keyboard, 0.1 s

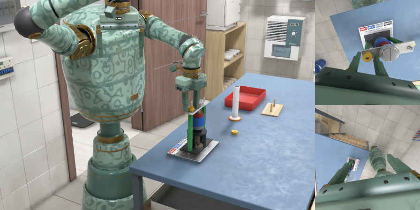R -114 282 1151, 0 100 0, -100 0 -3, 110. L 115 538 1342, 0 100 0, 82 0 57, 38. Base. Camera 753, -1 37 93, 100 2 0

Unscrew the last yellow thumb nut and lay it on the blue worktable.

L> e13
